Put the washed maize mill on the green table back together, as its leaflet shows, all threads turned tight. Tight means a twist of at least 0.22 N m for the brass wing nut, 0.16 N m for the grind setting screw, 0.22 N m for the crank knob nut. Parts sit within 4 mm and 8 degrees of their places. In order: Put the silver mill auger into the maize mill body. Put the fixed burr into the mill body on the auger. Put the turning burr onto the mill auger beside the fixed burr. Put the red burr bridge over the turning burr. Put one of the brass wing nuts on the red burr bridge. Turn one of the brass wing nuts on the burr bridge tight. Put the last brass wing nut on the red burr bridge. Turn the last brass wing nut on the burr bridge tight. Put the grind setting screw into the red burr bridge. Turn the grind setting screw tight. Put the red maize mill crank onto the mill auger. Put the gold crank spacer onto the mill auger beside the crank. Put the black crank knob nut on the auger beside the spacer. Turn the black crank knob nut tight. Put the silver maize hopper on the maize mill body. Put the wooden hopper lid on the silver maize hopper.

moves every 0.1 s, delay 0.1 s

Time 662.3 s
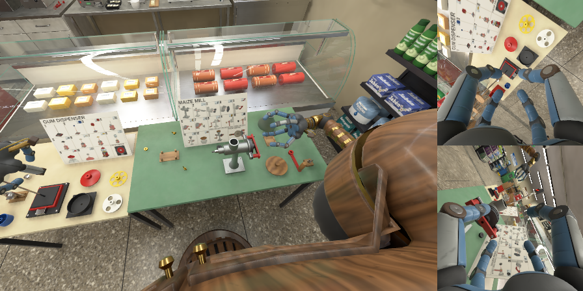C555 R554653384402506482481461590109t500432679i559500679m500561679r441500679e634627296 L327628316468591528594534497056t500538679i537500679m500462679r463500679e329599201

R474466506521498491500t500512500i487500500m500488500r513500500e509483507
R470471504521497490500t500512500i487500500m500488500r513500500e508482510
R468474503521496489500t500512500i487500500m500488500r513500500e506481514
R466479501521494488500t500512500i488500500m500488500r511500500e505480518
R465484500520494488500t500512500i493500500m500489500r506500500e504477522
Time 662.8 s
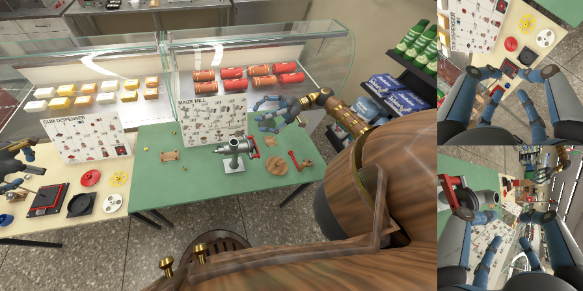C555 R538638388407533483465433566071t500452679i540500680m500543679r460500679e639616300 L327628316468591527594534497056t500538679i537500679m500462679r463500679e329599201

R464489499519493487500t500512500i496500500m500494500r504500500
R463492498519492486500t500506500m500496500
R463496496519493486500t500501499i498500499m500498499r502500499
R463500495519495486500t500502500i499500500m500499500e498473526
R463505493519496486500e496470528
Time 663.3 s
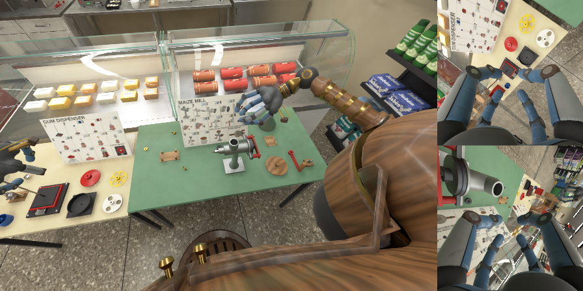C555 R518635387422561488439428532051t500464679i534500679m500534679r466500679e640603314 L327628316468591527594534497056t500538679i537500679m500462679r463500679e329599200

R463508492519496486500e493471530
R462511491518494486500e487474535
R461514490516493486500e478476542
R460519490515492487500e471478545
R460523490514490487500
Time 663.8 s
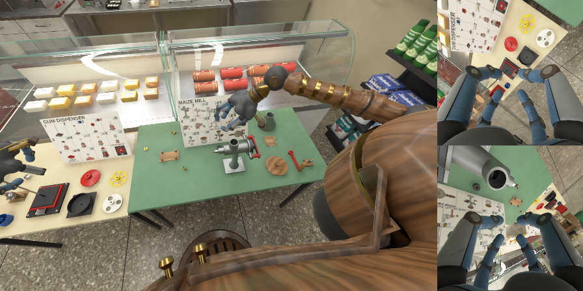C555 R497642384441581504419441501048t500466679i533500679m500534679r467500678e634588333 L327628316468591527594534497056t500538679i537500679m500462679r463500679e329599200

R461525488512489487500
R461528487510489487500
R462531487509489488500 L501499499
R463533487508488489500e444499539
R465535487506488489500
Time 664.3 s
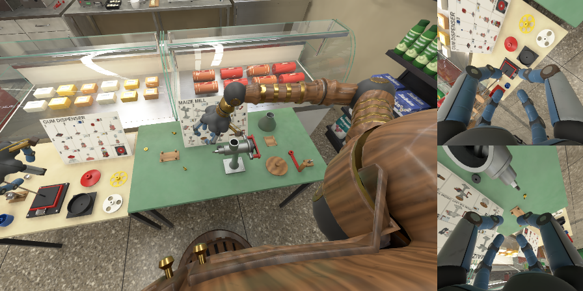C555 R476658378460591510411464472048t500466679i533500679m500534679r467500678e610583357 L327628316468591527594534497056t500538679i537500679m500462679r463500679e330599200

R466536487505488489500
R467538487504487489500
R468539487502487489500
R470540487500487489500e438509516
R472541487499487489500e438508512
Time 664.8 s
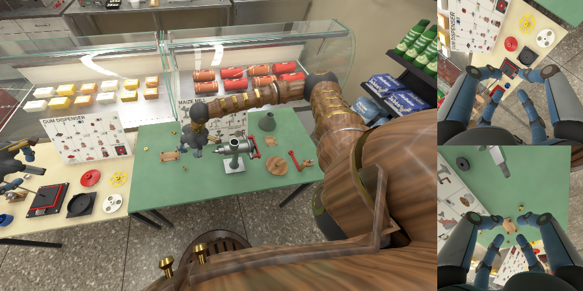C555 R458680371478597508416485448048t500466679i533500679m500534679r467500678e578586372 L327628316468591527594534497056t500538679i537500679m500462679r463500679e330599200

R474542488499487489500
R477542488498487489500
R482537490497488491500
R488532493498489493500
R493522496499492496500
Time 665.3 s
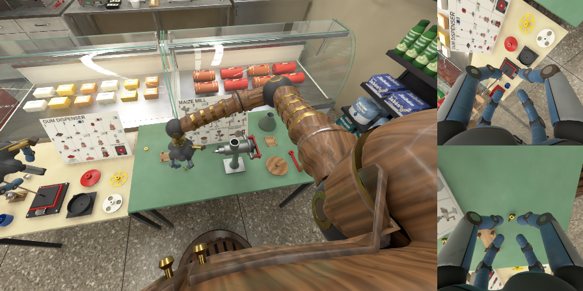C555 R446703365497600501430498429048t500466679i533500679m500534679r467500678e547593375 L327628316468591527594534497056t500538679i537500679m500462679r463500679e331599200

R497513497500495498500e484504498
R500506499
hold
hold
hold
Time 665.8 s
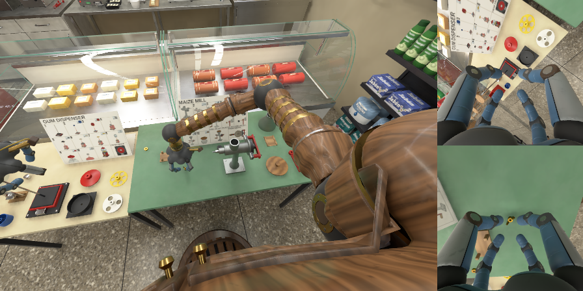C555 R444708364500600500435500424048t500466679i533500679m500534679r467500678e539596374 L327628316468591528594534497056t500538679i537500679m500462679r463500679e330598200

hold
hold
R502499500
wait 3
R502504499500499500500
R502510499500498500500
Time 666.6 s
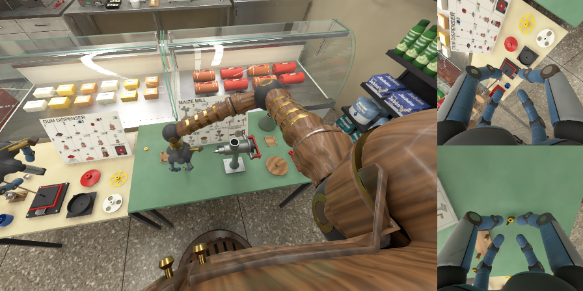C555 R444708364500600500435500424048t500466679i533500679m500534679r467500678e540596374 L327628316468591528594534497056t500538679i537500679m500462679r463500679e330599200

R501513499
R501514499
R502514499
R502512499
R501509499
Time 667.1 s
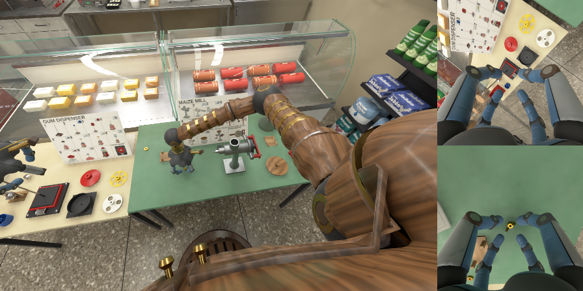C555 R445716364500600500436500423048t500466679i533500679m500534679r467500678e539600372 L327628316468591528594534497056t500538679i537500679m500462679r463500679e330598200

R501506500t500503500i496500500m500497500r502500501
R501504500t500505500i494500500m500495500r504500501
R501503499t500505500i493500499m500494500r504500500
Rt500505500i493500499m500494500r506500500
Rt500505500i494500500m500494500r506500500
